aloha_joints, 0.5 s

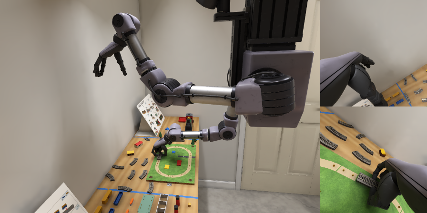R joints 3 9 83 4 -49 8, 499 -350 875, 1 -1 -100, 99 -13 1, 11, tips 15 27 108, 22 62 110, 5 44 64, -12 42 57, -28 39 52. L joints 80 -22 71 162 115 -172, 623 -33 1484, 0 0 -100, -100 0 0, 96, tips 15 12 123, 26 -105 124, 5 -106 125, -16 -106 122, -40 -102 103. Torso joints 790. Base. Camera 240 815 1606, 19 -93 -30, -98 -18 -5
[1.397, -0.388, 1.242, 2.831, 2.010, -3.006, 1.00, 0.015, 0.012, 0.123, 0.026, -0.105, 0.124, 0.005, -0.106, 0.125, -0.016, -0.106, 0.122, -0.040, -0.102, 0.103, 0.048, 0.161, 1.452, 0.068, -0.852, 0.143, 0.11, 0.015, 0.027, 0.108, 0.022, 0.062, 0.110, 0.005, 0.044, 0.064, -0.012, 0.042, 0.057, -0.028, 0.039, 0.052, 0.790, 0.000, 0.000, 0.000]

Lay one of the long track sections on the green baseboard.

[1.397, -0.388, 1.242, 2.831, 2.010, -3.006, 1.00, 0.015, 0.012, 0.123, 0.026, -0.105, 0.124, 0.005, -0.106, 0.125, -0.016, -0.106, 0.122, -0.040, -0.102, 0.103, 0.052, 0.159, 1.431, 0.067, -0.835, 0.148, 0.13, 0.015, 0.026, 0.108, 0.022, 0.062, 0.110, 0.005, 0.045, 0.064, -0.011, 0.041, 0.057, -0.027, 0.039, 0.052, 0.790, 0.000, 0.000, 0.000]
